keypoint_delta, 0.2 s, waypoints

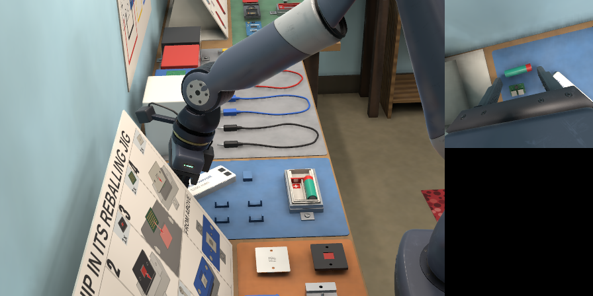R -116 650 922, -35 94 -2, -8 0 100, 77. Camera 695, -2 51 86, 100 4 0

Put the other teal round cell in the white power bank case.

R493513498
